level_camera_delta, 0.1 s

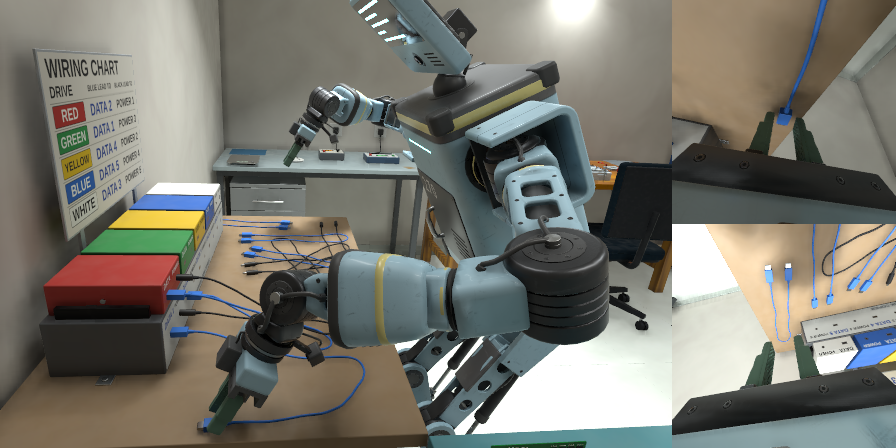R -134 276 1327, -50 86 -6, 11 0 -99, 28. L -143 465 487, -49 86 -10, 19 -1 -98, 28. Base. Camera 1288, 2 34 94, 100 -5 0

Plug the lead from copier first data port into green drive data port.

R500500500 L499507500500500500500 B500500500
